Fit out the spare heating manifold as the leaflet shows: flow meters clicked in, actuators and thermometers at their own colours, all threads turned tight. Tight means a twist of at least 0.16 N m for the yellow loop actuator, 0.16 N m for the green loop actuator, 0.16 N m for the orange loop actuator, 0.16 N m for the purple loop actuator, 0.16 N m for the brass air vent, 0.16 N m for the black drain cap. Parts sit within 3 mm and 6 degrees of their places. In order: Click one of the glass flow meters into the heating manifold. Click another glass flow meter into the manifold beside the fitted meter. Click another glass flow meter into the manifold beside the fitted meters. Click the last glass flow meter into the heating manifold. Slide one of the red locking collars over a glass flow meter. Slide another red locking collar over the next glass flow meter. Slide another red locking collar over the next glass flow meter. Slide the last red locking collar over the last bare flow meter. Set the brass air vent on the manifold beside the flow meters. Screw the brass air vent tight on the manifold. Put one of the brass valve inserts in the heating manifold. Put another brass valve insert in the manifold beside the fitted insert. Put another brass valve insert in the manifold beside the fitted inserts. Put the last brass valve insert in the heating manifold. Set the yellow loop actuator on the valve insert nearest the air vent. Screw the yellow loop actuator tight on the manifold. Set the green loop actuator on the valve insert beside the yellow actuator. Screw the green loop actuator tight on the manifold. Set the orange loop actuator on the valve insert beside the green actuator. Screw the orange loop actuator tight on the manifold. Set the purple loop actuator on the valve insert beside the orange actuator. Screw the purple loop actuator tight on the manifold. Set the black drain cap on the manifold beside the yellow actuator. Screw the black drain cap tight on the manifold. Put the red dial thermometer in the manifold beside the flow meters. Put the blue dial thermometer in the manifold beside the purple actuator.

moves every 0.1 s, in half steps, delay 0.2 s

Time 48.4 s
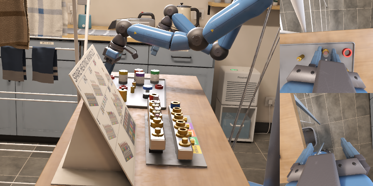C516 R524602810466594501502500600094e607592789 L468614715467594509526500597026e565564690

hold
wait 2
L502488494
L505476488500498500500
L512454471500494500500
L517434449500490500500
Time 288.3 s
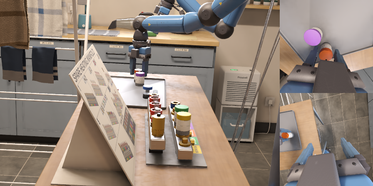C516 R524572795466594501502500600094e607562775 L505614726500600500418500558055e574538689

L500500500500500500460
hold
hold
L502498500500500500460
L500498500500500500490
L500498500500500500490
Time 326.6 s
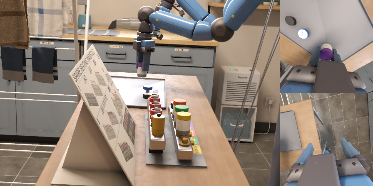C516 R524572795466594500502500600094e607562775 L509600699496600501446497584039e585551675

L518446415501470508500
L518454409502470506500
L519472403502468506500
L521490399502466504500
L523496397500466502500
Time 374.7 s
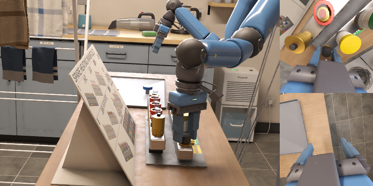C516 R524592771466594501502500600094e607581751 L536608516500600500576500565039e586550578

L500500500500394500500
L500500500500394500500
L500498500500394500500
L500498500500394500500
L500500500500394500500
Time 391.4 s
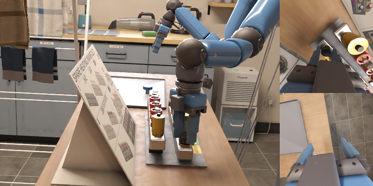C516 R524592771466594501502500600094e607581751 L536608516500600500432500573040e586549578

L500498500500392500500
L500498500498390500500
L500498500498390500500
L500500500500392500500
L500500500500392500500
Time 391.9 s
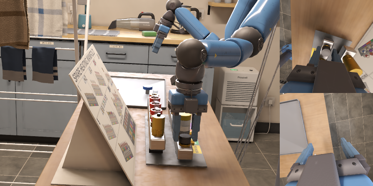C516 R524592771466594501502500600094e607581751 L536608516500600500403500477040e586549578

L500498500498390500500
L500498500498390500500
L502500500500390500500
L502500500500390500500
L500500500498392500500
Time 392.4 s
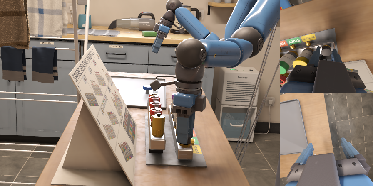C516 R524592771466594501502500600094e607581751 L536608516500600500470500405040e586549578

L500498500498392500500
L500498500500416500500
L500500500500460500500
hold
hold
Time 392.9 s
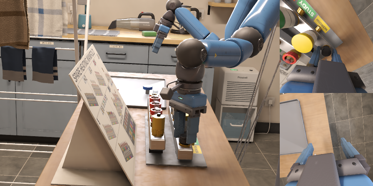C516 R524592771466594501502500600094e607581751 L536608516500600500562500421040e586549578

L500498500500500500460
hold
hold
hold
L500500502
hold
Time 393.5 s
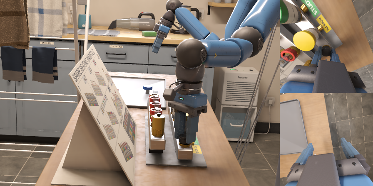C516 R524592771466594501502500600094e607581751 L536608515500600500565500424030e586549578

L500500502500526500500
L500500502500570500500
L500500502500598500500
L500500502502608500500
L500500502502610500500
L500500500502610500500
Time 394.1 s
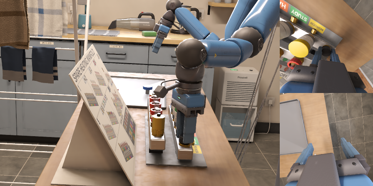C516 R524592771466594501502500600094e607581751 L536608515500600500526500403030e586549578

L500500500502610500500
L500500500502610500500
L500500500502608500500
L500500500502608500500
L500500500502610500500
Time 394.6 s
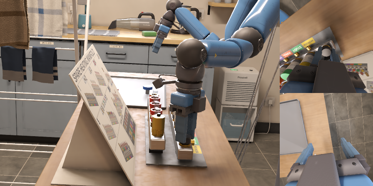C516 R524592771466594501502500600094e607581751 L536608516500600499429500429030e586550578

L500500500502610498500
L500500500502610498500
L500500500500610500500
L500498500500608500500
L498498500500608498500
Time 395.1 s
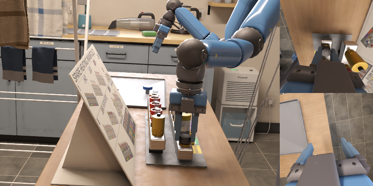C516 R524592771466594501502500600094e607581751 L536608516500600500403500525030e586550578

L498498500500610500500
L498498500500610500500
L498498500500610500500
L498498500500610500500
L498498500500610500500
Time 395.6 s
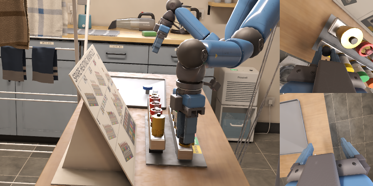C516 R524592771466594501502500600094e607581751 L536608516500600500472500596030e586549578

L498498502500610500500
L498498502502610500500
L498498502502610500500
L498498502502608500500
L500498502502610500500
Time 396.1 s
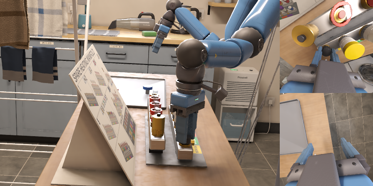C516 R524592771466594501502500600094e607581751 L536608515500600500570500572030e586549578

L500498502502610500500
L500498502502610500500
L500498502500584500500
L500498502500540500500
hold
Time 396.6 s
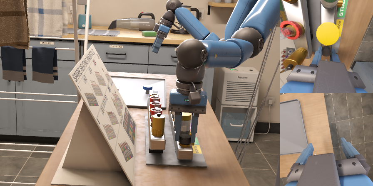C516 R524592771466594501502500600094e607581751 L536608515500600500597500476030e586549578

hold
L500498502500500500510
L500498502500500500509
hold
hold
hold
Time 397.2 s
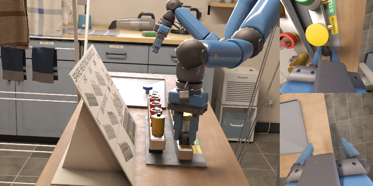C516 R524592771466594501502500600094e607581751 L536608515500600500591500459033e586550578

hold
L500500500500492500500
L500500500500454500500
L502500500500414500500
L502498500500394500500
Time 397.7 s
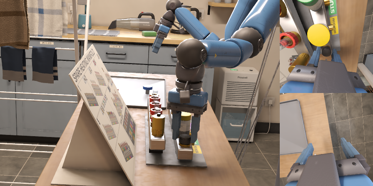C516 R524592771466594501502500600094e607581751 L536608516500600500594500466039e586550578

L500498500500390500500
L500498500500390500500
L500500500500390500500
L500500500500392500500
L500500500500392500500
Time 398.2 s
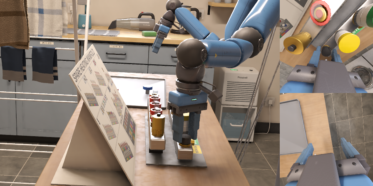C516 R524592771466594501502500600094e607581751 L536608516500600500579500561039e586549578

L500498500500390500500
L500498500500390500500
L500500500500390500500
L502500500500392500500
L502500500500392498500
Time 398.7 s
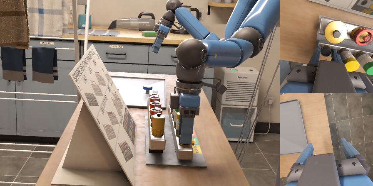C516 R524592771466594501502500600094e607581751 L536608516500600500487500599039e586549578

L500500500500390498500
L498498500498390500500
L500498500498390500500
L502498500500390500500
L502500500500390500500
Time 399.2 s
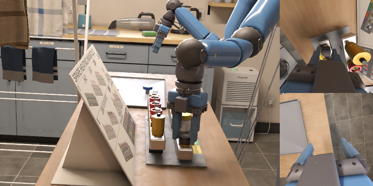C516 R524592771466594501502500600094e607581751 L536608516500600500408500539039e586549578

L500500500500392500500
L500500500500392500500
L500498500498390500500
L500498500498390500500
L500498500498392500500
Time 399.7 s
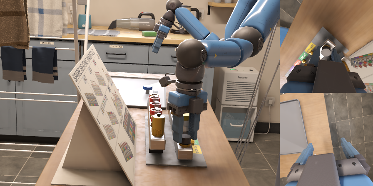C516 R524592771466594501502500600094e607581751 L536608516500600501420501440039e586549578

L500500500500392500500
L500500500500390500500
L500500500498390500500
L500498500498390500500
L500498500500398500500
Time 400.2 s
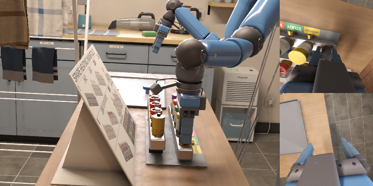C516 R524592771466594501502500600094e607581751 L536608516500600500512500401039e586549578

L502500500500436500500
hold
hold
L500498500500500500461
hold
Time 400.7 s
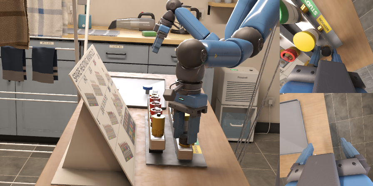C516 R524592771466594501502500600094e607581751 L536608516500600500565500424039e586549578

hold
hold
hold
hold
L500500500500508500500
L500500500500546500500
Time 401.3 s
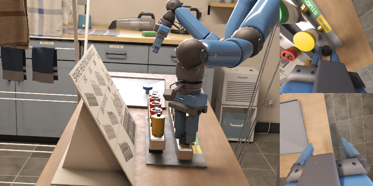C516 R524592771466594501502500600094e607581751 L536608516500600500565500424031e586549578

L500500500500588502500
L500500500500606502500
L500500500500610500500
L500500502502610500500
L500500502502610500500
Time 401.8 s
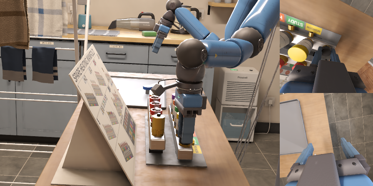C516 R524592771466594501502500600094e607581751 L536608516500600500506500400031e586550578

L500500502502610500500
L500498502502610500500
L500498500502608500500
L500498500502608498500
L500498500502610498500
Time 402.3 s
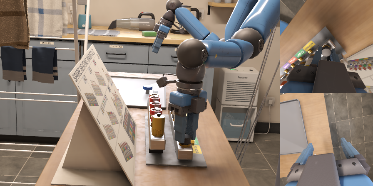C516 R524592771466594501502500600094e607581751 L536608516500600500416499445031e586550578

L500498502502610498500
L500498502500610498500
L500498502500610498500
L500498500500610498500
L500498500500608500500
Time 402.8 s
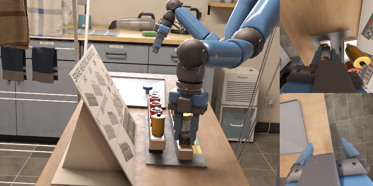C516 R524592771466594501502500600094e607581751 L536608516499600500411499545031e586550578

L500498500500608500500
L500498500500610500500
L500498502500610500500
L500498502500610500500
L500498502500610500500
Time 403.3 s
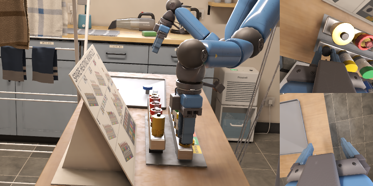C516 R524592771466594501502500600094e607581751 L536608516500600500493500600031e586549578

L500498500500610500500
L500498500500610500500
L500498500500608500500
L500498500500610500500
L500498502500604500500
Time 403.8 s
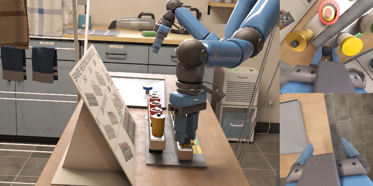C516 R524592771466594501502500600094e607581751 L536608516500600500583500556031e586549578

L500498502500566500500
hold
L500498500
hold
hold
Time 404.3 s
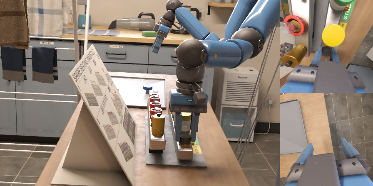C516 R524592771466594501502500600094e607581751 L536608516500600500600500502030e586550578

L500498500500504500500
L500498500500504500512
hold
hold
hold
L500500500
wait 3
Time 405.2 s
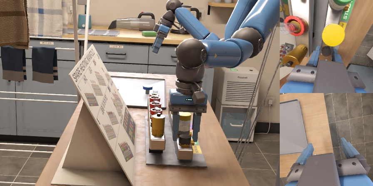C516 R524592771466594501502500600094e607581751 L536608516500600500600500500042e586550578

L502490500
L500476500
L498454504
L495432510498498504500
L488426527491492507500
L479432549489486511512
